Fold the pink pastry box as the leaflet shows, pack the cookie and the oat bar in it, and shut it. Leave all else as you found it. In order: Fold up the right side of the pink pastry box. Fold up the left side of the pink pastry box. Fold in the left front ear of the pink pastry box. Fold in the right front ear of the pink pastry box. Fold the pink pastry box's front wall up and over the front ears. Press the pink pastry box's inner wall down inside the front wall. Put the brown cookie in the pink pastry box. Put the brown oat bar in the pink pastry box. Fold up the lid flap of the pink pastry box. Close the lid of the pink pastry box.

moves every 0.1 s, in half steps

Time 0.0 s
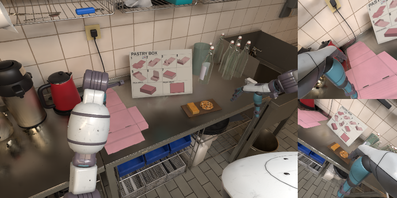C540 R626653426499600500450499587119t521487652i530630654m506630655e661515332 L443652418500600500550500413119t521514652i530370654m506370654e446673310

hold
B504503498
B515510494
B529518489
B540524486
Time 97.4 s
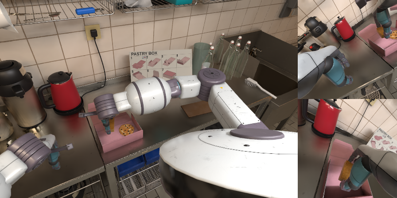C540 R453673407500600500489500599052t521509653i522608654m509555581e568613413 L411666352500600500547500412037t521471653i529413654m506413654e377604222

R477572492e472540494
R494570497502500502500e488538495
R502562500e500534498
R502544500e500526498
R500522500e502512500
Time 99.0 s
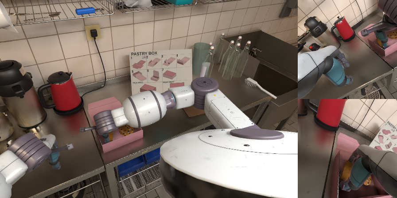C540 R451692407500600501489499599052t521509653i522608654m509555581e564623412 L411666352500600500547500412037t521471653i529413654m506413654e377604222

R500498500
Rt502506501i500494501
hold
hold
hold
hold
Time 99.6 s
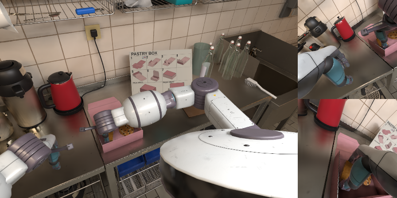C540 R451691407500600501489499599052t523509654i521608655m509555581e564624412 L411666352500600500547500412037t521471653i529413654m506413654e377604222

Rt500505500i500495500
R500498500t500502500i500498500
R500492500t500499500i500501500
R500482500
R500462500t500499500i500501500
R500442500t500499500i500501500e500470502
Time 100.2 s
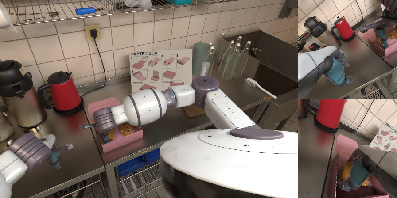C540 R451686407500600501489499599055t522507654i521610655m509555581e564622412 L411666352500600500547500412037t521471653i529413654m506413654e377605222

R500420502t500497500i500502500e504454504
R500408502t500493500i500506500m500499503e500448502
R500408500t499493500m500499507e502450502
R500414500m500500508e500454500
R502448500m500500507
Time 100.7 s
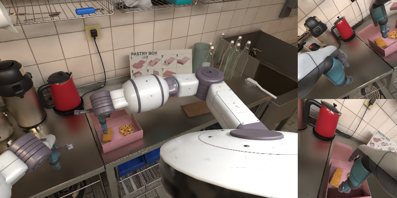C540 R451665407499600501489499599065t522500654i521616655m509554588e565611413 L411666352500600500547500412037t521471653i529413654m506413654e377605222

Rm500500505
R500502500
Rm500500502
hold
R497502516498498498500t500502500i500498500 L508500501500506500500t500503500i500497500m500497500
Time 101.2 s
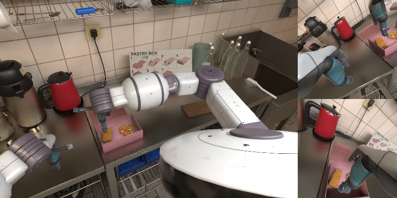C540 R451664407500600501489499599065t521500654i521616655m509554593e565609413 L411666352500600500547500411037t521471653i529413654m506413654e377604222

R492504543496492498500t500505500i500494500 L522502506502516502500t500506500i500494500m500494500
R485508577492484497500t500508500i500491500 L539504511502526504500t500509500i500491500m500491500
R479512605490478497500t500510500i500490498e524504504 L551506517501534506500t500511500i500490500m500489500
R477516620488474497500t500509497i501490492e518504504 L559506517501540506500t500511500i500489500m500489500
R475514624490474497500t500509492i502490487e508506501 L559506517503542506500t500510500i500491500m500491500
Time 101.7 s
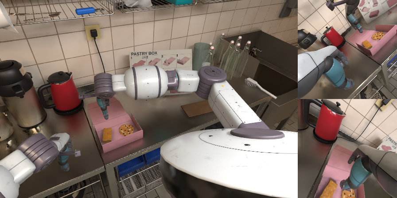C540 R447667429504600493473508596044t522513652i522600649m509554593e567610413 L422667355496600501521502402066t521485653i530399655m506398655e377604225

R475516620490474499500t501509486i502491484e496514500 L559508515503542506500
R473512620490474499500t502509483i501497492e484512497 L559504515503542506500
R473520620490474499500t501505490i501497494e468518495 L559508515504542504500
R471520622492476499500t501504494i499502505e455518490 L559506517504540504500
R466530615492480497500t501505497i499501508m500500498e431522482 L557508515504540504500
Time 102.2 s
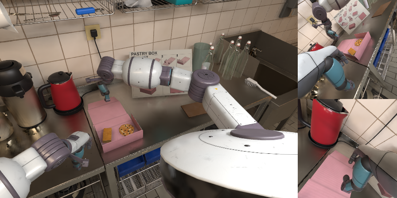C540 R440671458509598485453518587030t524524634i523595640m509554593e561613412 L437669359491599506485505401074t521489653i530395655m506395655e376603232

R458538607494484497500t500500501i500500499m500501500e410522472 L557506515503540506500
R458558589496488500500t499499502i501496494m500500499e402532467 L555506515501540506500
R464576571498492500500t499500502i501495494m500500496e407538462 L555504515502540504500
R476588550e425544465 L557506515502542504500
R486584527502498500500m500500496e456542474 L559508515504542504500
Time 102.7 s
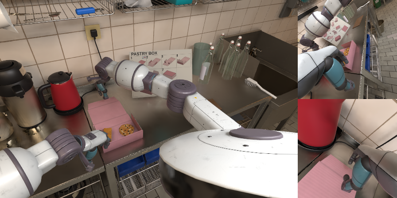C540 R432687477512597481447523582026t523525636i525590637m509554588e537621403 L451670363489599512451505413074t521489653i530395655m506395655e375600243

R495562510m500500496e487532489 L561506517503542506500
R500542500t501499497i500502498m500500505 L561506515503540506500
R500522500 L559504515503540506500e507482559
R500510500i500502499m500500506 L557506515502540504500
L557506515502542504500
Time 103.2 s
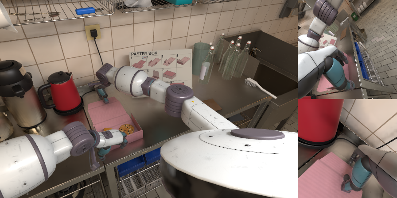C540 R432695477512598482447521582028t524525633i525591635m509554593e534626401 L466672368489598518424503436074t521489653i530395655m506395655e376596258

L559508515502542504500
L558512521503542506500
L555522531503540506500e517494584
L541538540501534506500
L512554547500524504500
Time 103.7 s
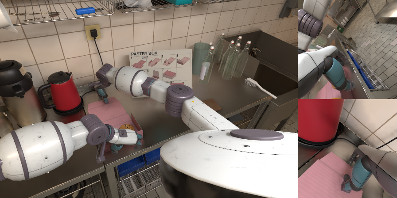C540 R432695477512598482447521582028t524525633i525592635m509554593e535626402 L478677375490597524407499464074t521489653i530395655m506395655e380595277

L486558549500512500500
L474548548
L474532540e504518518
L483516531502500500500e505506514
L492506521
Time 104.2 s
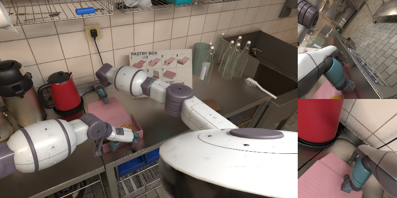C540 R432695477512598482447521582028t524525633i525592635m509554593e534626401 L473687385492597524405500468074t521489653i530395655m506395655e381601285

L497502510
hold
hold
hold
R500500500
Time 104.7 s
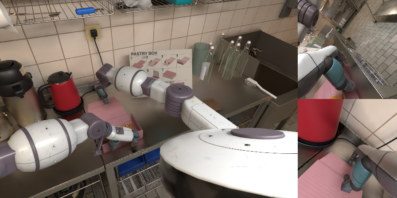C540 R432695477512598482447521582028t524525633i525592635m509554593e534626401 L473687386492597524405500468074t521489653i530395655m506395655e381602285

R500504500
R500510500
R500512500
R500500500
Ri500501501
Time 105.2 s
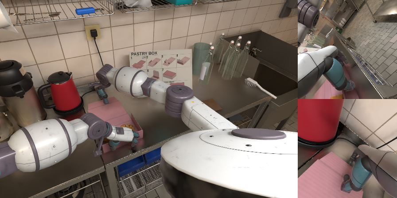C540 R432696477511598482447521582028t524525633i525591635m509554593e534627401 L473687386492597525405500468074t521489653i530395655m506395655e381602285

Ri500501501
hold
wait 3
R502502496i499501500
R505504492
R507504491
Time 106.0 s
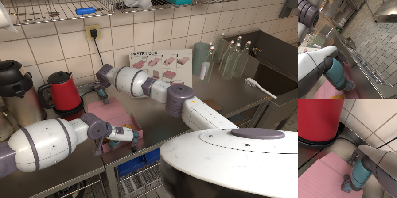C540 R432696476511598482447521582028t524525633i524592635m509554593e536626402 L473687386492597525405500468074t521489653i530395655m506395655e381602285

R507504489500500500500
R505504488
R505504488
R505504488
R507504489
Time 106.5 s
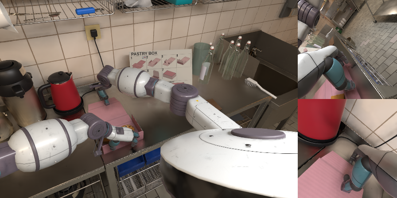C540 R434695474511598483447520582029t524525633i524594635m509554593e541627404 L473687386492597524405500468074t522489654i530395655m506395655e381602285

R507504487
R498502504500500500500i500497500
R495504506i500495500 L500500502t497500499m500499500
Ri501495500
Ri500496500
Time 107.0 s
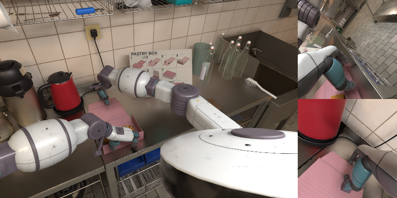C540 R434695474511598483447520582029t524524633i524593635m509554593e541627404 L473687386492597524405500467074t523489653i530395655m506394654e381602285

hold
Lt496501500
hold
R500504498498500498500
R503506494i500496499
R505506490 Lt495500500
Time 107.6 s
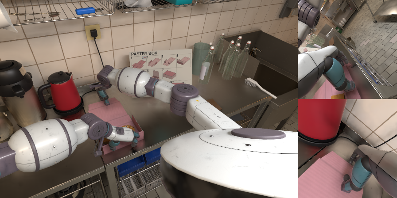C540 R434695474512598483447521582028t524525633i524593636m509554593e541627404 L473687385492597524406500467074t523490653i530395655m506394654e381602285

R505500490498500500500
R505494492i501495499
R503484492 Lm499500500
R503476490i501493498 Lt494500500
R505470484i501491498
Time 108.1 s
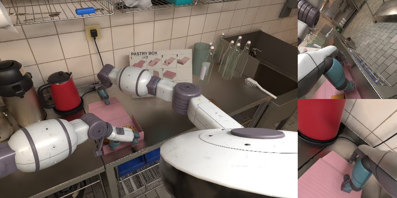C540 R435692473511598482447521582030t524524633i524596636m509554593e543626405 L474687385492597524406500467074t523489653i530395655m506394654e381602285

R508470479 Lt493501500m499501500
R513470469i502489497
R520476460
R525484448i501491498e555488519 Lt493501499
R529498440i500496500e557492519 Lm499500500
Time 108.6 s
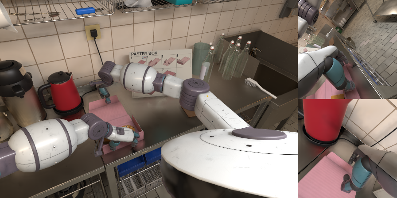C540 R439685465511598483447520582025t524525633i526586633m509554593e553623409 L474687385491597524406500467074t520490654i530395655m506395654e381602285

R531510441i500499501e555500517
R531526445i500502501e549512512 Lm501500500
R526540454i499503501 L500500500t499499500m501500500
R517544467i499504501 Lt500499500
R508532483i499504501 Lt501499500
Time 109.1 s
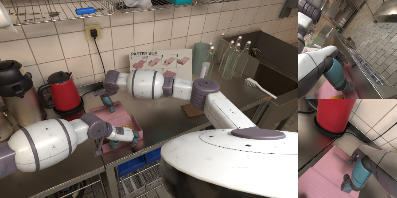C540 R445691452511598483447521582026t524524633i525588634m509554593e565625412 L473687386492597525405500467074t517490653i530395655m506395654e381602285

Ri499503501 Lt504499500
Ri499503501 Lt504500500
hold
hold
R492500517
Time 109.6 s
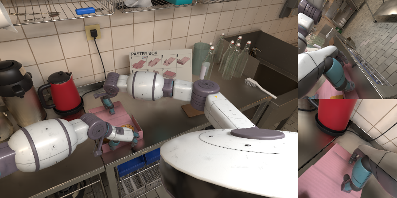C540 R445693452512598482447522582028t524524633i524592635m509554593e565626412 L473687386492597525405500468074t521490653i530395655m506395654e381602285

R480498540i500501500
R472500550
R474504546
R477508538e459498488
R480510540e459498488
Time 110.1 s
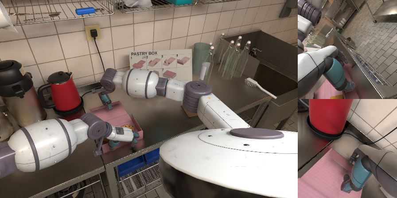C540 R440693462512597481447522582028t524524633i524592635m509554593e555627409 L473687386492597524405500468074t521490653i530395655m506395654e381602285

R485512529
R493520511
R502516496
R509510485
R514508479i500500501
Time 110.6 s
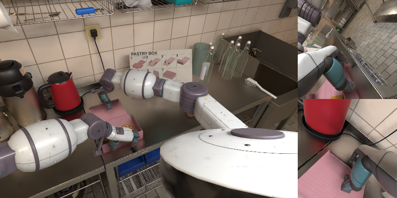C540 R438696464511598482447521582028t524524633i524593635m509554593e553628409 L473687386492597525405500468074t521490653i530395655m506395654e381602285

R514508479i500499501
R510506483
R505506486
R505498490
R503486492i500497500
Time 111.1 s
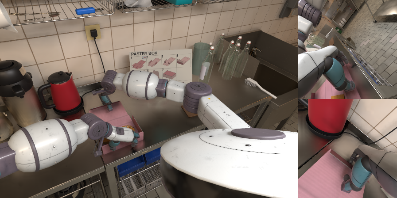C540 R440695462511598483447521582029t524524633i524595635m509554593e556628410 L474687385492597524405500468074t522490653i530395655m507395654e381602285

R505470492i501495499
R505454488i501494499e512474505 Lm499500500
R510442481i501493498e517466508 Lm498499500
R513436471i501492498e523464510
R519436464i502490498e531466511 Lt497500500
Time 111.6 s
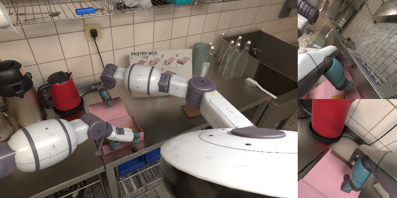C540 R442683459511598483447521582031t524524633i524597636m509554593e560621411 L474687385492597524405500468074t523489653i530395655m507394654e381602285

R524438456i502489498
R527444448i502488498
R531456443i502488498 Lt496501500m497501500
R534468437 Lt496502500
R536478433i501492500e541484508 Lm497501501
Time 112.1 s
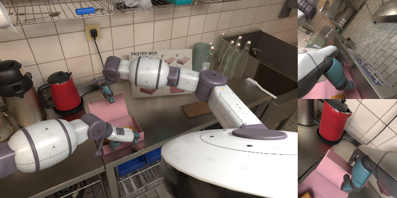C540 R448667447510598484447519583026t524524633i525588632m509554593e570614414 L474687385492597524405500468074t522489653i530395655m506394654e381602285

R536488431i500495501e542486506 Lt496502500
R536496431e538490505 Lm498501501
R536504433i499501502e538498503
R536512435i499503503e534502503 Lm499501500
R531516443i498507504
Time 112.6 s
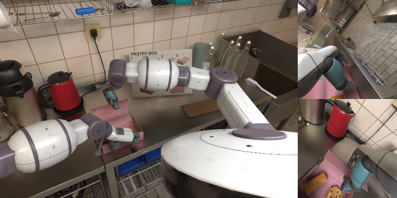C540 R456663431511598483447520582023t524524633i526581631m509554593e580612415 L473686385492597525405500468075t520490653i530395655m504395655e381602285

R526520450i499507504 Lm500501500
R521522462i498508505
R517520469i498508503 Lt501500500m501500500
R512514481i499507502 Lt502500500m502499499
R505506490 Lt502499500
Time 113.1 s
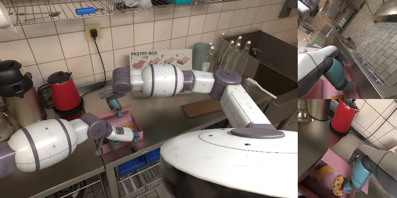C540 R461668421512598482447521582029t524524633i524593636m509554593e585614415 L473687386492597525405500468075t520490653i530395655m505395655e381602285

hold
R500500500
Ri500498499
R502498498t499496505i499501503 L499498492
R505492490498500500500t498493511i499501507 L495490465
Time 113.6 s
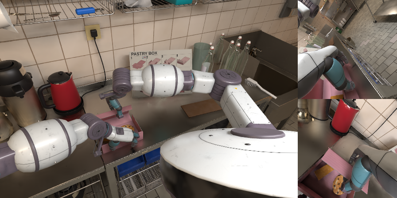C540 R462668421512598482447522582032t524522636i524596638m509554593e585614415 L473687385492597524405500468074t521490653i530395655m506394654e381602285

R510484481t495491515i497508516 L485480438
R513480471498500498500t498493513i498511516e508484501 L465468417e476492404
R513484463t501494509i500505511 L444462409e475492377
R516492459500500500500i501498504 L432458408e480498366
R516502455504500502500t501498502 L428460411e486504362
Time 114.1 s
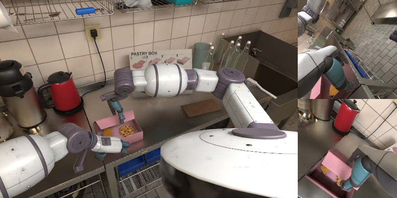C540 R465664413512598481447522582047t523512653i522605657m509554593e587612415 L462678364492596525405500468074t521490653i530395655m506394654e376601260

R516510459506500505500t502499500i500497500 L425460413e494510361
R515514465506500505500t499499500 L429460415e502516366
R508506481 L438464426e506512384
R503504490i500500499 L453474444
Ri500501499 L472488471
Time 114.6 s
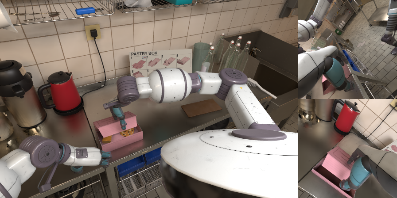C540 R467666407509598485447518583047t522510653i522603656m509554593e590613415 L447669346492596526405501468074t521490653i530395655m506394654e376604229

Ri500502499
Ri500502499
R500502502i500502499
Ri500502499 L500498500
hold
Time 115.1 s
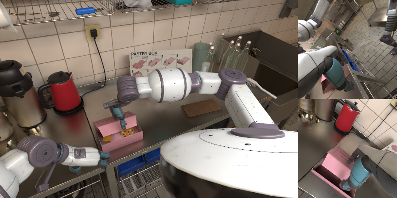C540 R467666407510598484447518583049t522510653i522605655m509554593e590613415 L446669346492597524405500468074t521490653i530395655m506394654e376604227

Ri500501499
R503506494502500500500
R510514483504500502500
R517520471508500505500
R519524468507500507500
